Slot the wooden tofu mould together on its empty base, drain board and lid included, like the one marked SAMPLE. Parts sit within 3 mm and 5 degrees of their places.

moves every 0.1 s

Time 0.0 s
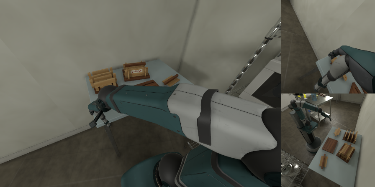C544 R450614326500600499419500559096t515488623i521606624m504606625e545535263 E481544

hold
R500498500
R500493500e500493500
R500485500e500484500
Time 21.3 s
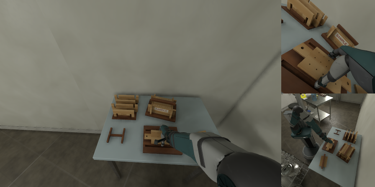C541 R536676340493600501505499600092t516493624i521600625m504600625e544553258 E565541

R500505500
R500504499
R500504500
R500504500
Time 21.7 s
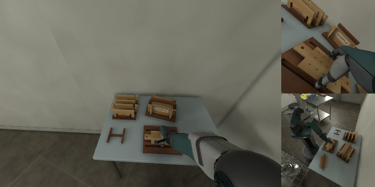C541 R536678340493600501505499600092t515494624i521600625m504600625e544554259 E565541

hold
hold
hold
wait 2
Rt500508501i500495501m500497500
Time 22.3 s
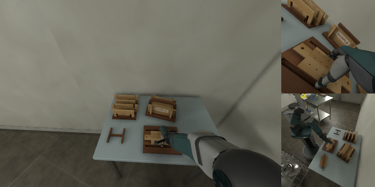C541 R536679340493600501505499600092t515494624i521600625m504600625e544555259 E565541

Rt501500500i500499500m500499500
Rt500498500i500502500m500502500
hold
hold
hold
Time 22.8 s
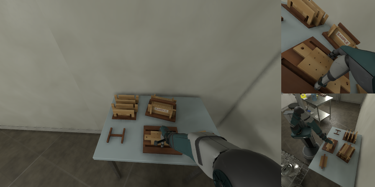C541 R536679340493600501505499600096t515491624i521602625m504602625e544555259 E565541

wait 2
Rt500497499i500503499m500504500
R500498500
R500493500i500503499
R500487499
R500478499
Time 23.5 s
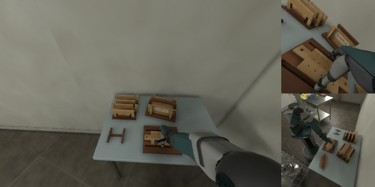C541 R536676340493600501505499600096t515488623i521605624m504606625e544553257 E565541

R500470500
R500463500
R500459500
R500461500
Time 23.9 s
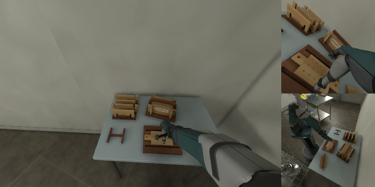C541 R536661340493600502505499600096t515488623i521606624m504606625e544546248 E565541

R500465500
R500472500
R500478500
R500485500
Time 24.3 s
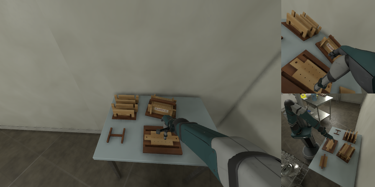C541 R536648340493600501505499600096t515488623i521606624m504606625e544542240 E565541

R500490500
hold
hold
hold
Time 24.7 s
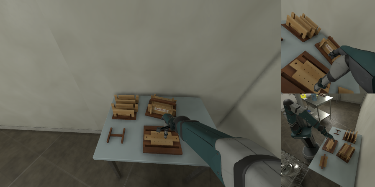C541 R536645340493600501505499600096t515488623i521606624m504606625e544542239 E565541

B500500498
B500500492
B500500481
R501500500 B500500468
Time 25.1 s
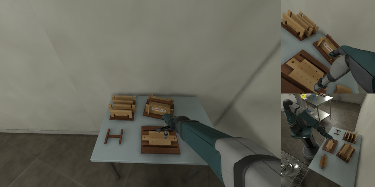C541 R536645340493600501505499600096t515488623i521606624m504606625e544542239 E565541

R502500500 B500500458
B500500449
B500500440
B500500433
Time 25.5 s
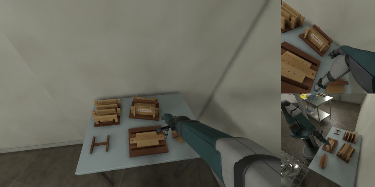C541 R536646340493600501505499600096t515488623i521606624m504606625e543542239 E565541

R501499500 B500500428
B500500424
B500500422
B500500421
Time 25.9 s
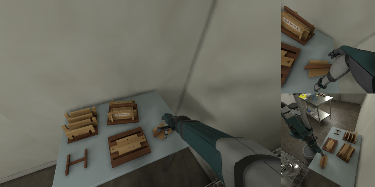C541 R536645340493600501505499600096t515488623i521606624m504606625e544542239 E565541

B500500423
B500500426
B500500431
B500500437
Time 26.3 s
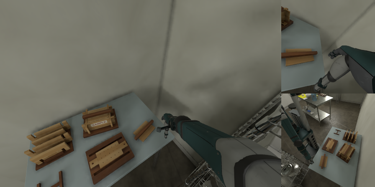C541 R536645340493600501505499600096t515488623i521606624m504606625e543542239 E565541

B500500445
B500500454
B500500463
R500500500 B500500474
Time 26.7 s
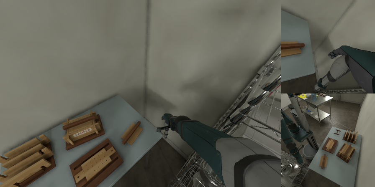C541 R536645340493600501505499600096t515488623i521606624m504606625e544542239 E565541

R499500500 B500500486
B499500496
B494500502
R500500499 B486500504
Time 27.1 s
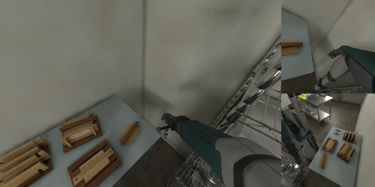C541 R536645340493600501505499600096t515488623i521606624m504606625e544542238 E565541

B478500505
B470500506
B463500508
B456500509
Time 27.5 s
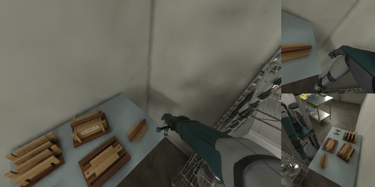C541 R536646340493600501505499600096t515488623i521606624m504606625e546542239 E565541

B450500511
B445499511
B440499512
B436499511
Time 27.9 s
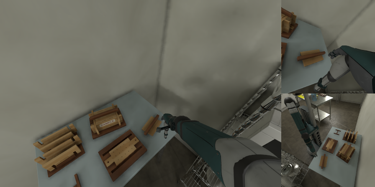C541 R536645340493600501505499600096t515488623i521606624m504606625e547542240 E565541

B433499512
B430499513
B429499513
B429499513
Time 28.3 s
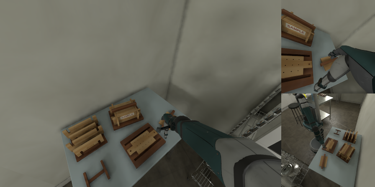C541 R536645340493600501505499600096t515488623i521606624m504606625e548542240 E565541

B429499513
B431499513
B433499512
B436499511
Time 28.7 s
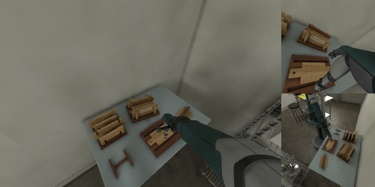C541 R536645340493600501505499600096t515488623i521606624m504606625e544542239 E565541

B440500511
B444500510
B450500510
B457500509
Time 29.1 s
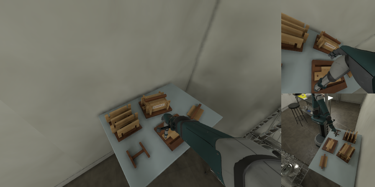C541 R536645340494600501505499600096t515488623i521606624m504606625e547542240 E565541

B463500508
B470500507
B477500505
B485500503
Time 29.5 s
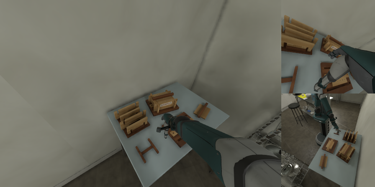C541 R536645340494600501505499600096t515488623i521606624m504606625e546542239 E565541

hold
hold
hold
hold
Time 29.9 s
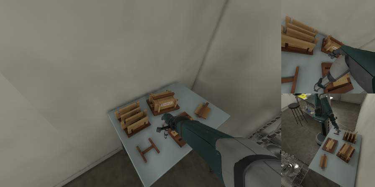C541 R536645340493600501505499600096t515488623i521606624m504606625e544542238 E565541

hold
hold
R495500503500498499500t500514501i500487501m500491500
R488499507500495498500t500516501i500484501m500488500
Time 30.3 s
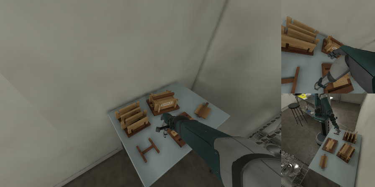C541 R535645340494600501504499600096t515491624i521602625m504604625e544542239 E565541

R481499513501491496500t500515501m500488500
R474499518501488495500t500512500i500489500m500488500
R465499523501486494500t500513500i500488500m500488500
R458500527501484494500t500513500i500488500m500488500
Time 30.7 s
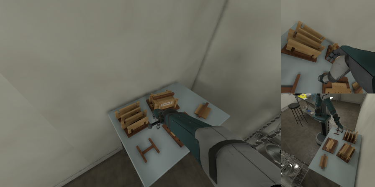C541 R524645348501600502487498599061t515509624i521584626m504588625e540545245 E565541

R455501529502484494500t500511500i500488500m500488500
R453502530502484494500t500509500i500488500m500488500
R453504530503484494500t500508500i500495500m500488500
R453506529503485494500t500502500i500495500m500495500
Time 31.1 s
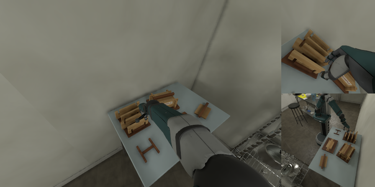C541 R503646363511599506460499592033t515523625i521570625m504571626e533553256 E565541

R457508526503487496500t500503500i500498500m500495500
R463509522502490497500t501502499i500496499m500498499
R473512517502493498500t501512497i499491498m500495498
R482514512502495498500t500504499i500497499m500498499
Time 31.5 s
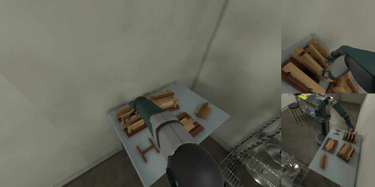C541 R490651372515598510448499585021t516529623i521564624m504567624e526564265 E565541

R490512506501497499500t500509498i500495499m500497499
R496509501t499495501i500505501m500502501
R499505500m500502501
Rt500494502
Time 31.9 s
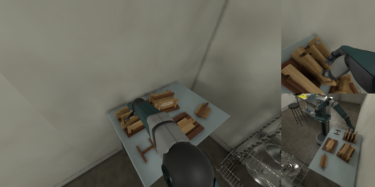C541 R488654373515598511447499585026t515527623i521567625m504568625e524567268 E565541

hold
hold
hold
R500504499
R500509499
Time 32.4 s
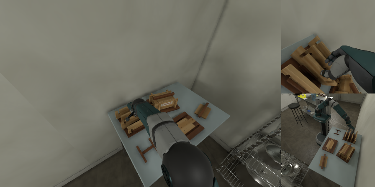C541 R488656373515598511447499585028t515526624i521568625m504568625e524568268 E565541

R500514500
R500517500
R500518500
R500516499
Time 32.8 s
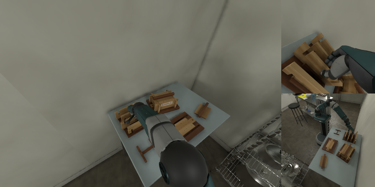C541 R488663373515598510447499585028t515526624i521568625m504568625e523570270 E565541

R500511500
R500507500
hold
hold
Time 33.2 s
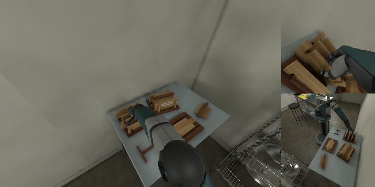C541 R488665373515598511447499585028t515526624i521568625m504568625e523572271 E565541

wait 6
R500500499
hold
hold
R500499500
Rt500506500i500496500m500496500
hold
